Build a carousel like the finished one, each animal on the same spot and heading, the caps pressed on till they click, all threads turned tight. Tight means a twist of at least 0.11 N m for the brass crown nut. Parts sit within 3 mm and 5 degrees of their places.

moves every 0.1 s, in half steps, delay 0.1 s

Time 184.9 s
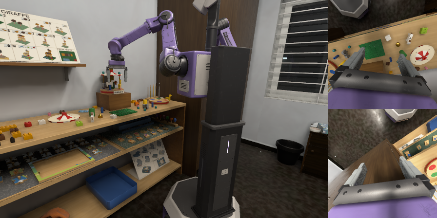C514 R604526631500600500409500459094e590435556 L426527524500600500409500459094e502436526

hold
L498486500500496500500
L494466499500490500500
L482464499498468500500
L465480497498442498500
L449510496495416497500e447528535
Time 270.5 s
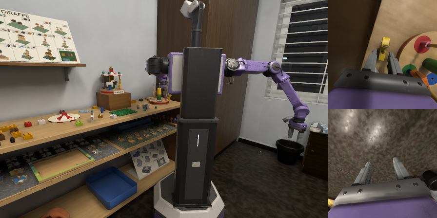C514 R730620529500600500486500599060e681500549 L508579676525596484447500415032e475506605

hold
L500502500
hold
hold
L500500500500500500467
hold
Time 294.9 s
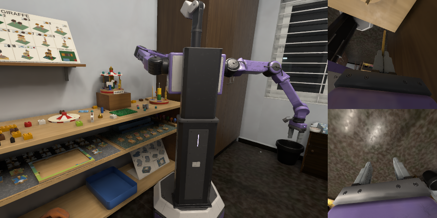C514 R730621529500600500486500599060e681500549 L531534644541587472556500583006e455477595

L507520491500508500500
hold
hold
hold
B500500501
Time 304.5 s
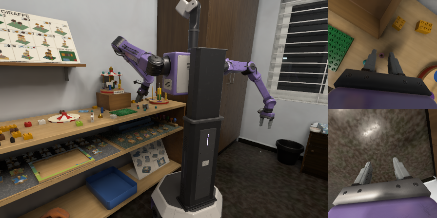C514 R715620592500600500452500588060e662501593 L445576599456588517535500594034e428470545

L500548500e500532524
L500534500
hold
hold
hold
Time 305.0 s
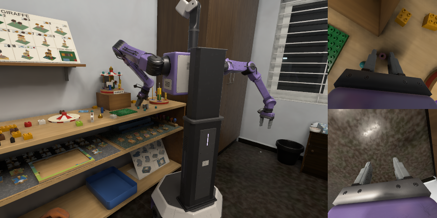C514 R715620592500600500452500588060e662500593 L445583599456588517535500594034e427475548

hold
L500500500500500500466
hold
hold
hold
L500488502500502500500
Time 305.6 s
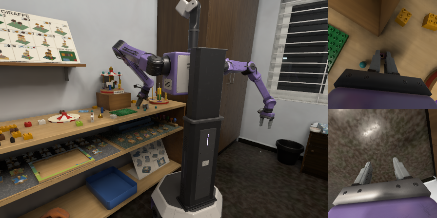C514 R715620592500600500452500588060e662500593 L445583599456588517535500594017e427475548

L503466504500504500500
L511436520500518500500
L525408543500536500500e498460464
L542392572500560500500e498464464
L556388597500580500500e497476468
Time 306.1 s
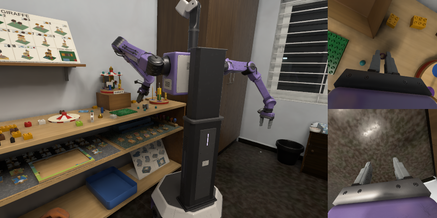C514 R715620592500600500452500588060e662500593 L448570605460588524551500586017e427468543

L564390613500594500500e496486476
L570392621500602500500e496498486
L572392620500606500500e495506497
L574392620502606500500e498514510
L575402616502604498500e500522524
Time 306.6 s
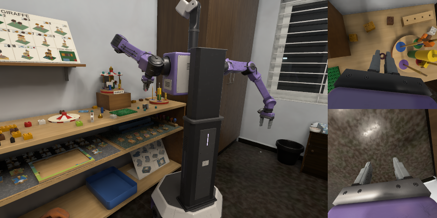C514 R715620592500600500452500588060e662500594 L462548628484589543594501534017e427467541

L572418612502600498500e504532540
L561454592502584498500
L540498561502558498500
L521524531
L508526511502512500500
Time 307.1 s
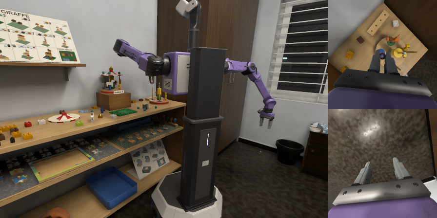C514 R715621592500600500452500588060e662500593 L473539645508589545598500482017e428474548

hold
hold
L500502500
hold
hold
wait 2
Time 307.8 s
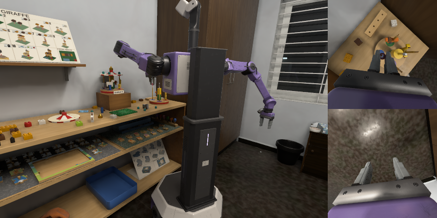C514 R715620592500600500452500588060e662500593 L473541646509588546598500481017e428474549

hold
L500502500
L500506500
L500508500
L500510500
L500510498
L500512498
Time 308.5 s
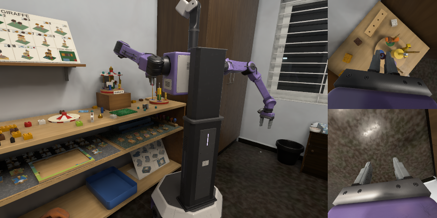C514 R715620592500600500452500588060e662500593 L473543646509588546598500481017e428475549

L500512500
L500512500
L500510500
hold
hold
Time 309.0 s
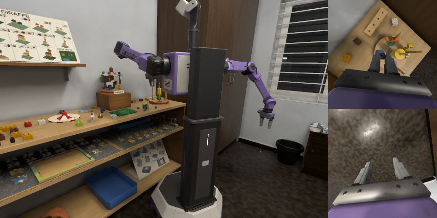C514 R715620592500600500452500588060e662500593 L473545646509588546598500481017e428476550

hold
L500518500
L500540500
L500568500e498530514
L500588500e499540518
L500600500e499546520
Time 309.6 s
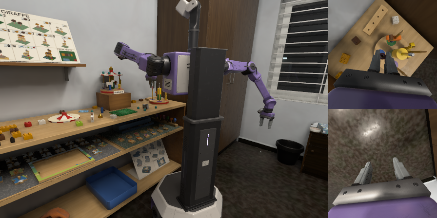C514 R715621592500600500452500588060e662500593 L473552646509589546598500481017e428479552

L500602500
L500594498
L500582498
L500562498
L500544498
